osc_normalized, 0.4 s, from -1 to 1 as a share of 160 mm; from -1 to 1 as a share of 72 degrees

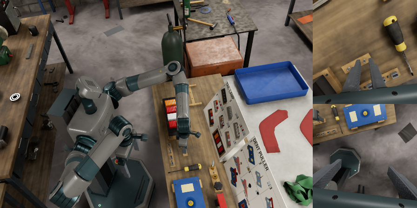R 416 -300 446, 0 0 -100, 0 -100 0, 128. L 573 47 49, 0 0 -100, 4 -100 0, 22. Base. Camera 805 -856 1541, -25 62 -75, 96 26 -11

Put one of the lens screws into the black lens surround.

[0.000, -0.002, 0.000, 0.000, 0.000, 0.000, -1.00, 0.002, 0.011, 0.000, 0.000, 0.000, 0.000, 0.66, 0.000, 0.000, 0.000]
